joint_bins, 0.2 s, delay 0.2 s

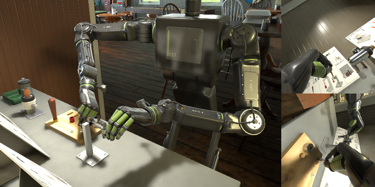R joints 88 72 -116 117 39 -17 -12, 480 -254 917, 63 -15 -77, 22 97 -1, 0, tips 15 38 125, 16 56 126, 6 45 64, -10 42 58, -22 41 53. L joints 32 18 -58 102 -49 -42 78, 564 -34 999, 81 -28 -51, -48 17 -86, 0, tips 15 -41 124, 21 -51 125, 4 -50 125, -12 -51 122, -28 -53 109. Torso joints 459. Base. Camera 979 357 1393, -76 -50 -42, -54 84 -2

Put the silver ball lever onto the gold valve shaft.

151 126 126 136 156 114 116 0 128 128 128 128 128 128 128 128 128 128 128 128 128 128 128 128 128 128 128 128 128 128 0 128 128 128 128 128 128 128 128 128 128 128 128 128 128 128 128 128 128 128
